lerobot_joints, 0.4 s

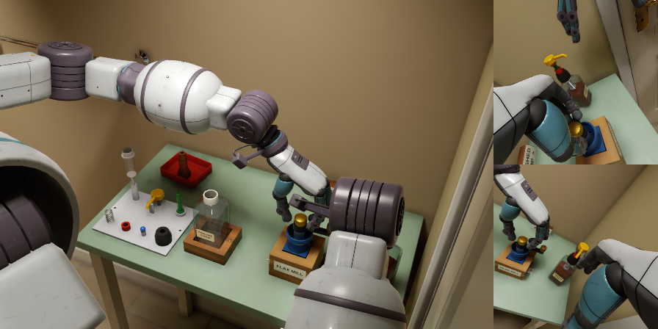R joints 4 48 29 131 53 -91 14, 484 -479 254, 0 0 -100, 100 0 0, 119, tips 21 -14 152, 30 130 154, 6 130 155. L joints 87 9 -88 91 66 -54 14, 599 -294 164, -1 0 -100, -33 94 1, 33, tips 22 -31 153, 33 -85 155, 9 -85 154. Torso joints 540. Camera -100 -635 918, 65 44 -62, 57 -82 0
{"right_j1.pos": 4.5, "right_j2.pos": 48.3, "right_j3.pos": 28.8, "right_j4.pos": 130.7, "right_j5.pos": 53.4, "right_j6.pos": -90.9, "right_j7.pos": 14.1, "right_grip.pos": 100, "right_thumb_x.pos": 21.3, "right_thumb_y.pos": -13.5, "right_thumb_z.pos": 151.9, "right_index_x.pos": 30.0, "right_index_y.pos": 129.6, "right_index_z.pos": 153.6, "right_middle_x.pos": 5.7, "right_middle_y.pos": 130.2, "right_middle_z.pos": 154.5, "left_j1.pos": 87.2, "left_j2.pos": 9.2, "left_j3.pos": -88.2, "left_j4.pos": 91.3, "left_j5.pos": 66.5, "left_j6.pos": -53.7, "left_j7.pos": 13.9, "left_grip.pos": 28, "left_thumb_x.pos": 22.0, "left_thumb_y.pos": -31.4, "left_thumb_z.pos": 152.8, "left_index_x.pos": 33.2, "left_index_y.pos": -85.4, "left_index_z.pos": 155.0, "left_middle_x.pos": 8.8, "left_middle_y.pos": -84.6, "left_middle_z.pos": 154.1, "t1.pos": 539.7}

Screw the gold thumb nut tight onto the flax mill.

{"right_j1.pos": 4.6, "right_j2.pos": 48.3, "right_j3.pos": 28.9, "right_j4.pos": 130.8, "right_j5.pos": 53.4, "right_j6.pos": -90.9, "right_j7.pos": 14.2, "right_grip.pos": 100, "right_thumb_x.pos": 21.2, "right_thumb_y.pos": -13.5, "right_thumb_z.pos": 151.9, "right_index_x.pos": 30.0, "right_index_y.pos": 129.5, "right_index_z.pos": 153.6, "right_middle_x.pos": 5.7, "right_middle_y.pos": 130.2, "right_middle_z.pos": 154.5, "left_j1.pos": 82.3, "left_j2.pos": 6.1, "left_j3.pos": -85.2, "left_j4.pos": 97.1, "left_j5.pos": 38.7, "left_j6.pos": -74.3, "left_j7.pos": 58.4, "left_grip.pos": 28, "left_thumb_x.pos": 22.7, "left_thumb_y.pos": -31.2, "left_thumb_z.pos": 152.8, "left_index_x.pos": 33.2, "left_index_y.pos": -85.4, "left_index_z.pos": 155.0, "left_middle_x.pos": 8.9, "left_middle_y.pos": -84.7, "left_middle_z.pos": 154.1, "t1.pos": 539.3}
